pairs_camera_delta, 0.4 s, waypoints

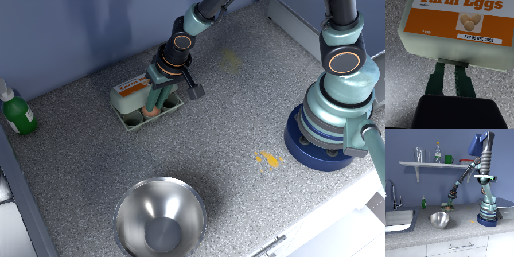R -88 -54 890, -31 51 80, 79 -32 51, 14. Camera 786, 0 -57 -82

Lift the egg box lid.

position x=-16 y=-45 z=-18 rotation rx=+0.9 ry=+0.4 rz=-0.2
